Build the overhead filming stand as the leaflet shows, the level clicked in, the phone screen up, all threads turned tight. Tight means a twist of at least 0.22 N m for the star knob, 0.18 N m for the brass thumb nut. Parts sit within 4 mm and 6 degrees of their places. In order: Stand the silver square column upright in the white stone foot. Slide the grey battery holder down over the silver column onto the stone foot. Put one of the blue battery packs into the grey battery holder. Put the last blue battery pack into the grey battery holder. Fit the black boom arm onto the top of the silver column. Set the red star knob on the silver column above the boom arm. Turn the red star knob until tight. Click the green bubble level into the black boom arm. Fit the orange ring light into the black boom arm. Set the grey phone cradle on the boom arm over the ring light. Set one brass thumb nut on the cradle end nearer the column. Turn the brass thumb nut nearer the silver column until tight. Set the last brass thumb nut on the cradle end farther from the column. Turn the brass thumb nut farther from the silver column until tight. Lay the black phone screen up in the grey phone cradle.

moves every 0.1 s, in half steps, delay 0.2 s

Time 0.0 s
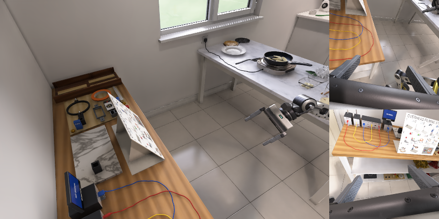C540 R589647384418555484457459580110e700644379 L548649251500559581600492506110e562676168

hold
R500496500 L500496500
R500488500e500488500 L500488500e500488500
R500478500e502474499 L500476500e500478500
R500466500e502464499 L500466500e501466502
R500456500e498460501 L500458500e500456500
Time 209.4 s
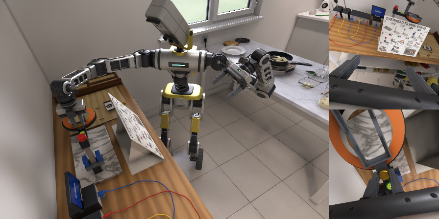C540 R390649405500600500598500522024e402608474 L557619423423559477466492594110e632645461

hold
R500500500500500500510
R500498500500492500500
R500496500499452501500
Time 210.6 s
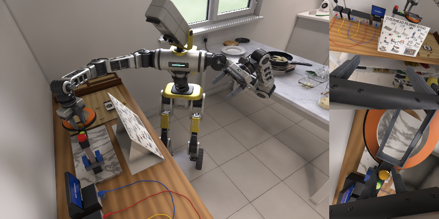C540 R389649405500600500531500595034e402608474 L557619423423559477466492594110e632645461

R500500500500386500500
R500500500500388500500
R500500500500388500500
R500500500500386500500
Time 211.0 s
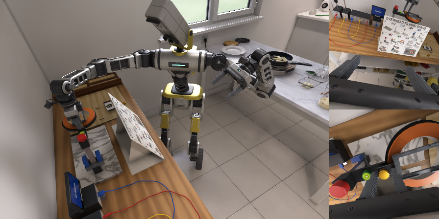C540 R389648404500600500450500587034e402608474 L557619423423559477466492594110e632645461

R500502500500386500500
R500502500500386500500
R500500500500386500500e500492500
R500500500500386500500
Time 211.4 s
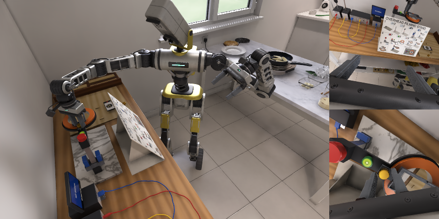C540 R389648404500600500405500532034e403608474 L557619423423559477466492594110e632645461

R500498500500386500500
R500500500500386500500
R500500500500386500500
R500500500500386500500
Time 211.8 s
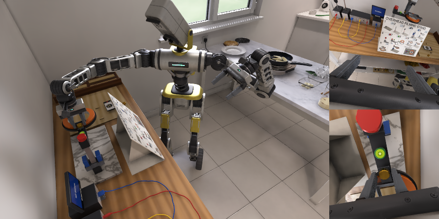C540 R390649405500600500418500442034e403607474 L557619423423559477466492594110e632645461

R500500500500386500500
R500500500500386500500
R500500500500386500500
R500500500500386500500
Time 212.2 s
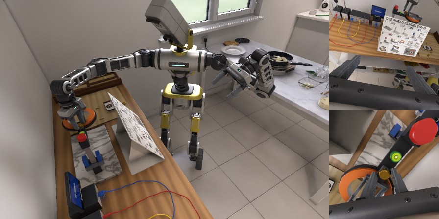C540 R390648404500600500488500401034e402607474 L557619423423559477466492594110e632645461

R500500500500388500500
R500500500500388500500
R500500500500394500500
R500500500500432500500
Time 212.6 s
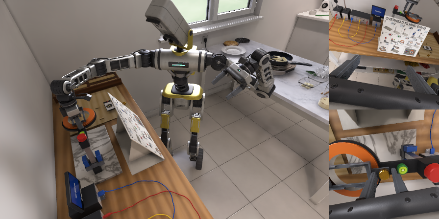C540 R390648404500600500565500424034e402608474 L557619423423559477466492594110e632645461

R500500500500474500500
hold
R500500500500500500466
hold
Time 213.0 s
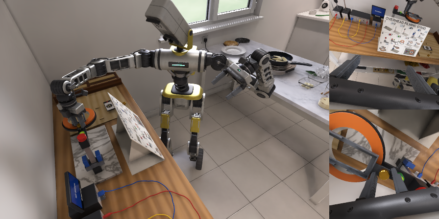C540 R390648404500600499594500465034e402608474 L557619423423559477466492594110e632645461

hold
hold
R500500500500508500500
R500500500500544500500
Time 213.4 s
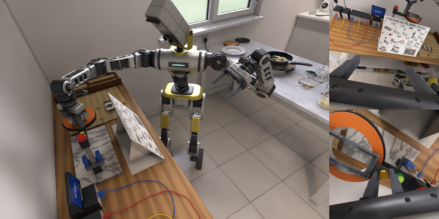C540 R390649404500600500594500466025e402608474 L557619423423559477466492594110e632645461

R500502500500582500500
R500502500500602500500
R500502500501606501500
R500502500501606501500
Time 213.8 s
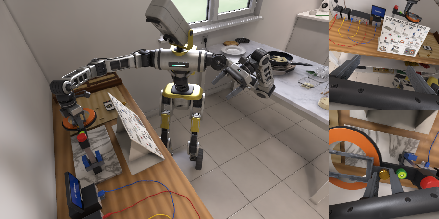C540 R390649404500600499573499432025e402608474 L557619423423559477466492594110e632645461

R499504501501606501500
R499504501500606500500e499494499
R499504501501608499500
R499504501501608499500
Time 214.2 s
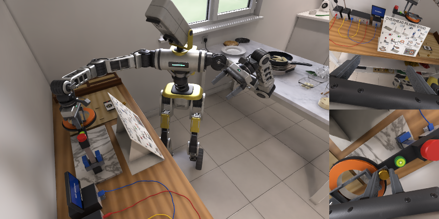C540 R390649404500600499504499400024e402608474 L557619423423559477466492594110e632645461

R499504501501606501500
R499504501501606501500
R500504500500608500500
R499504501501608499500
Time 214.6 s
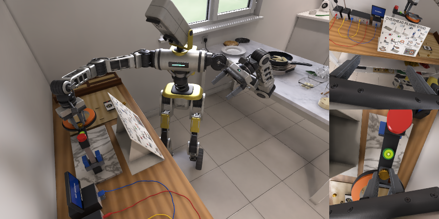C540 R390649404500600500433500426025e402607474 L557619423423559477466492594110e632645461

R499504501501610499500
R500504500500610500500
R500502500500608500500
R497502500500610500500
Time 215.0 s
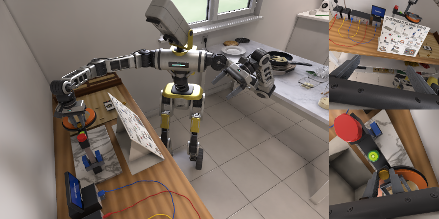C540 R390649405500600500401500484025e402608474 L557619424423559477466492594110e632645461

R497502500500610500500
R500502500500608500500
R499502501501610501500
R499502499501610501500
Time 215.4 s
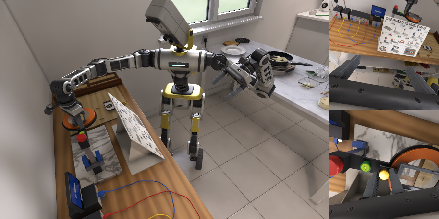C540 R390649404500600499424501565026e402608474 L557619423423559477466492594110e632645461

R500502500500602500500
R499502501500566500500
R499502501500526500500
hold
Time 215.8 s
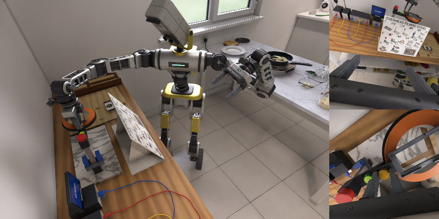C540 R390649404500600499488501599025e402608474 L557619423423559477466492594110e632645461

hold
R499500501501524499500
R499500501501544499500
R499500501501536501500e501492496
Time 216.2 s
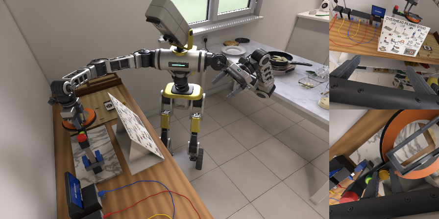C540 R390649404500600499494501600024e402609474 L557619423423559477466492594110e632645461

hold
hold
hold
R500500500500504500511
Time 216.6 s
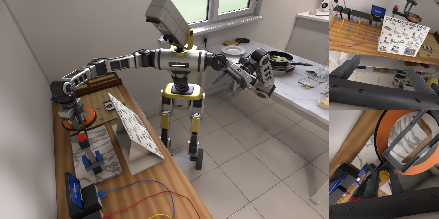C540 R389649404500600500512500599025e402608474 L557619423423559477466492594110e632645461

hold
hold
hold
R500500500500484500500
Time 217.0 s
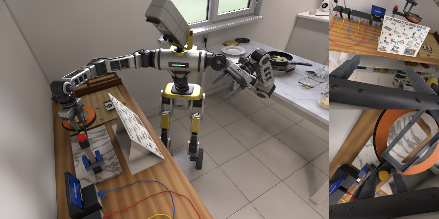C540 R389649405500600500514500599036e402608474 L557619423423559477466492594110e632645461

R500500500500458500500
R500500500500440500500
R500500500500432500500
R499492501500446500500
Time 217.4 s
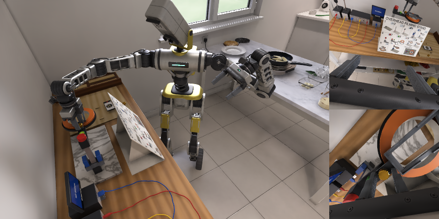C540 R390649404500600500494500600036e402608474 L557619423423559477466492594110e632645461

R499478501500474500500
R500464500
R501458499
R501468499
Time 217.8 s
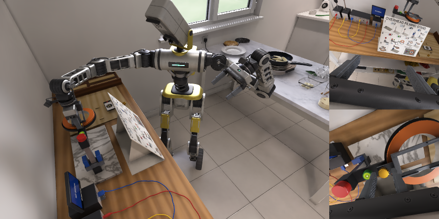C540 R389646405500600500464500593036e402607474 L557619423423559477466492594110e632645461

R500484500
hold
hold
hold
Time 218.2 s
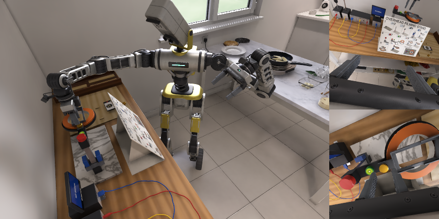C540 R389641405500600500465500594036e404604473 L557619423423559477466492594110e632645461

R500496500e501494499 L500496500e500496500
R500484500e501480499 L500482500e500482500
R500466500e501466499 L500466500e500466500
R500452500e503456497 L500454500e501452499
R500452500e503456497 L500452500e503452500
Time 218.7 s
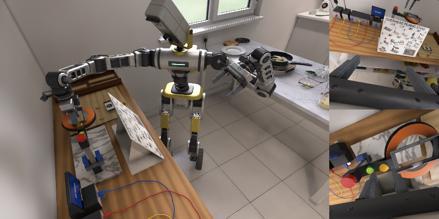C540 R389638404500600500465500594036e404602473 L557616423423559477466492594110e632644461

R500456500e501458499 L500456500e500454500
R500460500e500458500 L500458500e500458500
R500466500e500462500 L500464500e499466501
R500480500e497472503 L500478500e494480503
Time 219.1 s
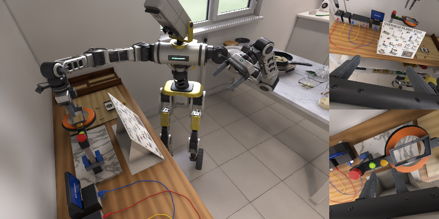C540 R389628404500600500465500594036e404593473 L557606423423559477466492594110e633633461

hold
hold
hold
hold
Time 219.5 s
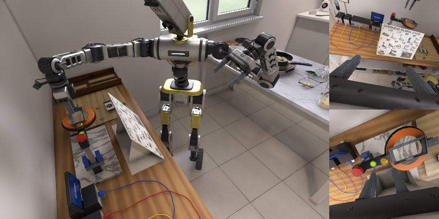C540 R389624404500600500465500594036e404587473 L557602424423559476466492594110e632629461

hold
R500498500 B500500495
B500500483
B500500467
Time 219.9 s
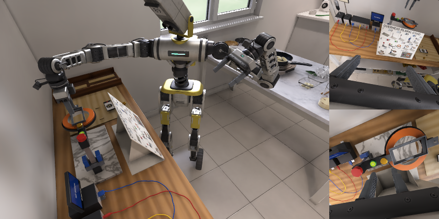C540 R389625405500600500465500594036e404587473 L557602423423559477466492594110e632629461

R497500503 L497500500 B500500451
B500500440
R497500503 L497500500 B500500432
B500500430
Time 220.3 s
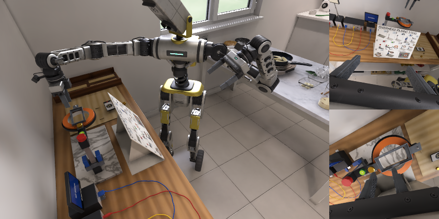C540 R378624420500600500475500597036e400587484 L546602420421559485476492597110e627629452

R499500502 B500500431
B500500438
B500500448
B500500462
